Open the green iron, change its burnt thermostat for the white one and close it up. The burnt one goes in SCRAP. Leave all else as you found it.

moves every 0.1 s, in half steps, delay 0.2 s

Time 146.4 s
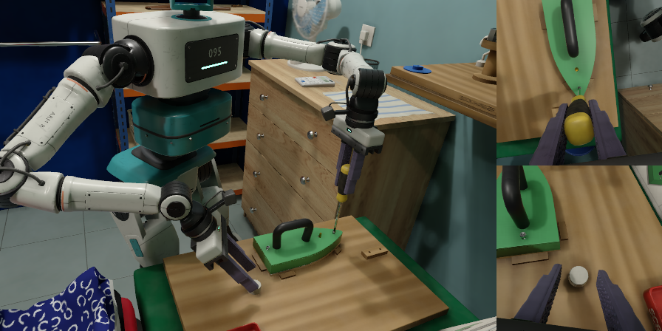C529 R513660403562579505509500400051e398595391 L568624447500600500471500596029e569560521

L502508501498610499500
L500508500498570499500
hold
L501508498500504500500
hold
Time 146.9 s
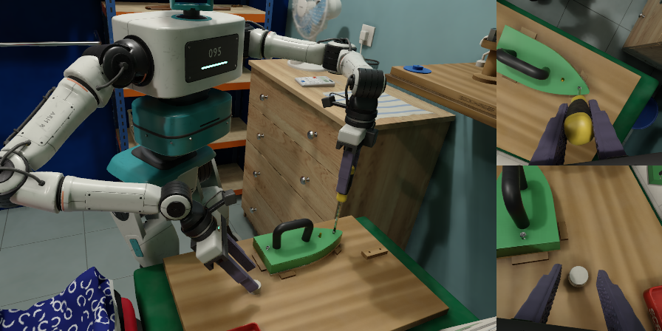C529 R513660403562579505509500400051e398595391 L568624447500600500553500584029e569560522

hold
L500498500
L500488500498492499500
L501486498500450500500
L501492498500406500500
L501498498500388500500
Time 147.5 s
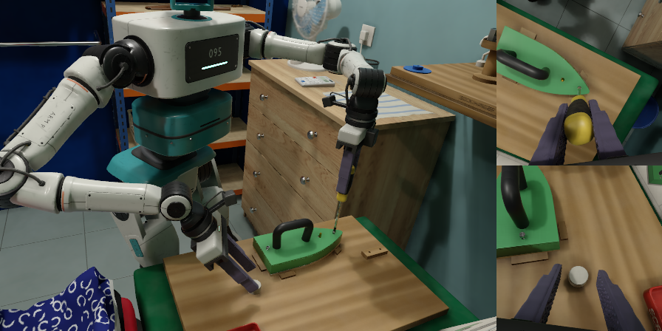C529 R513660403562579505509500400051e398595391 L568623447500600500552500585029e569559522

L500500500500384500500
L500500500500384500500
L501500498500384500500
L501500498498382499500
L500500500498382499500
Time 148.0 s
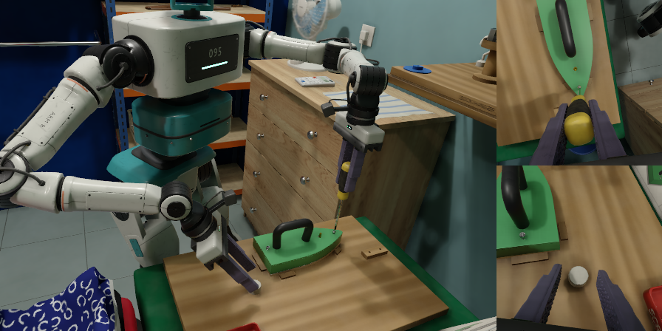C529 R513660403562579505509500400051e398595391 L568622447500600500456500590029e569559521

L500500500500384500500
L500500500499384502500
L500500500500382500500
L502500501500382500500
L502500501500382500500
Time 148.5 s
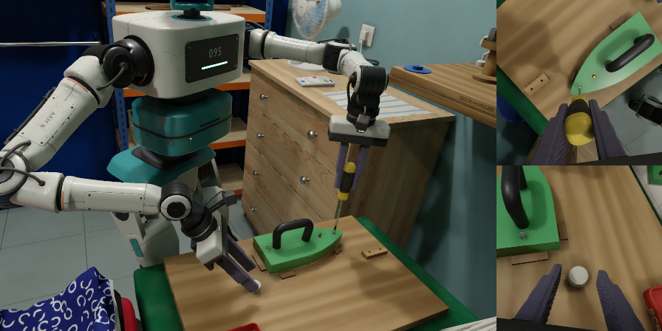C529 R513660403562579505509500400051e398595391 L568622446500600500400500501029e569560522

L502500501500382500500
L501500503500382500500
L499500502500384500500
L500498500500384500500
L500498500500382500500
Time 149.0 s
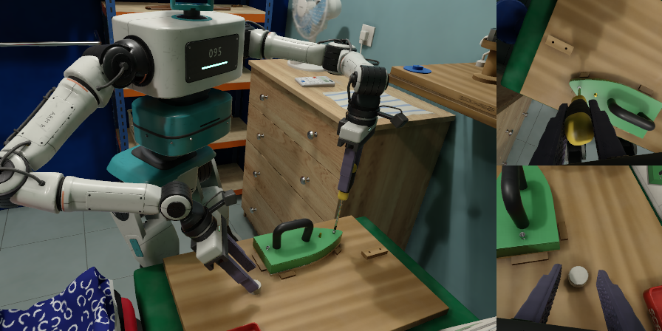C529 R513660403562579505509500400051e398595391 L569622447500600500455500411029e569560522

L499500502502382501500
L499500502502382501500
L497500501500382500500
L497500501500392500500
L500510500500432500500
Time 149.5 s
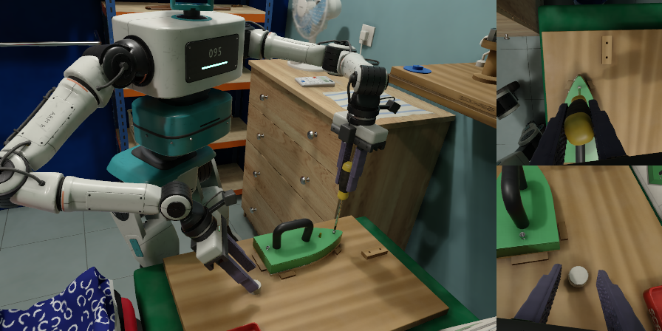C529 R513660403562579505509500400051e398595391 L569622447500600500560500420029e569561522

L502518501500484500500
L500514500500546500500
L501510498500594500500
L501508498500614500500
L501508498500618500500
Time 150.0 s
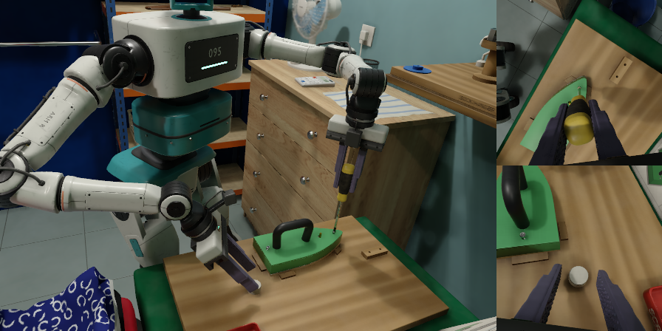C529 R513660403562579505509500400051e398595391 L568624447500600500585500448029e569562522

L501508498500620500500
L501508498500620500500
L500508500500620500500
L500508500499618502500
L501508498499618502500
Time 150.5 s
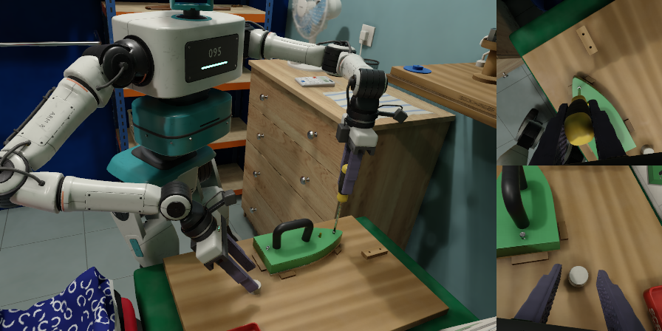C529 R513660403562579505509500400051e398595391 L568624447500600500493500400029e569561521

L501508498500620500500
L500508500500620500500
L500508500500620500500
L500508500500620500500
L500508500500620500500
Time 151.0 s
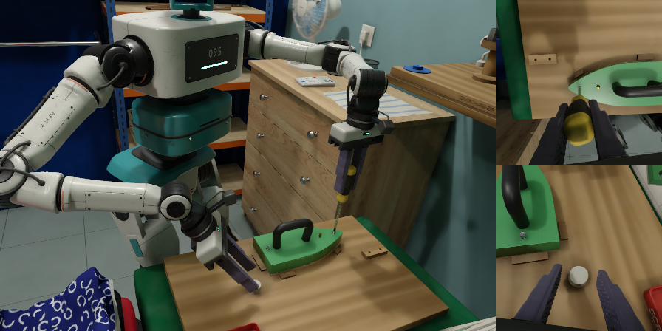C529 R513660403562579505509500400051e398595391 L568624446500600500408500462029e569561521

L500508500500620500500
L500508500500618500500
L500508500500618500500
L500508500500620500500
L500508500500620500500
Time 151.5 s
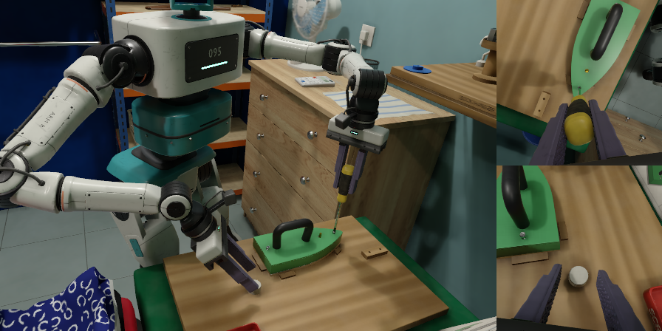C529 R513660403562579505509500400051e398595391 L568624446500600500425500566029e569560521

L500508500500620500500
L500508500497620501500
L502508501497612501500
L500498500500570500500
L500490500500518500500
